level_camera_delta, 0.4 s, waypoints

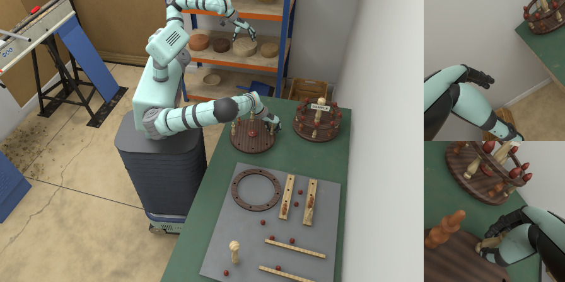R 195 1085 1004, 1 100 0, 97 -1 -24, 12, tips 13 26 104, 20 52 105, 5 51 105. L 92 868 1439, 0 100 0, -99 0 10, 81, tips 13 10 103, 18 -89 104, 3 -90 105. Base. Camera 2014, -6 75 66, 100 8 0

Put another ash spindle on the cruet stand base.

R500501500500500500507t500496500i500505500m500506500 L500500500
